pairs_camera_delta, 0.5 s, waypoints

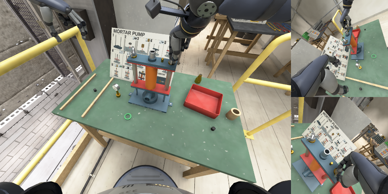R 100 -143 412, -1 64 77, 0 -77 64, 4, tips 10 34 122, 15 63 123, 6 44 68, -10 40 60, -21 40 55. L -279 -226 408, 0 64 77, -94 26 -22, 70, tips 15 -4 125, 24 -89 125, 7 -89 125, -10 -40 66, -21 -39 59. Base. Camera 1263, 0 -64 -77

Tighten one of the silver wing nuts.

R: position x=+2 y=-1 z=+0 rotation rx=-0.3 ry=+28.4 rz=+33.9 grip=-4 thumb thumb_x=+9 thumb_y=+7 thumb_z=+0 index index_x=+1 index_y=-2 index_z=+0 middle middle_x=+0 middle_y=+1 middle_z=-5 ring ring_x=+0 ring_y=+1 ring_z=-4 little little_x=+0 little_y=+1 little_z=-3 | L: position x=+1 y=+0 z=+1 grip=+1 thumb thumb_x=+0 thumb_y=+0 thumb_z=+0 index index_x=+0 index_y=-1 index_z=+0 middle middle_x=+0 middle_y=-1 middle_z=+0 ring ring_x=+0 ring_y=+0 ring_z=+0 little little_x=+0 little_y=-1 little_z=-1 | base forward=+0 left=+0 turn_left=+0.0
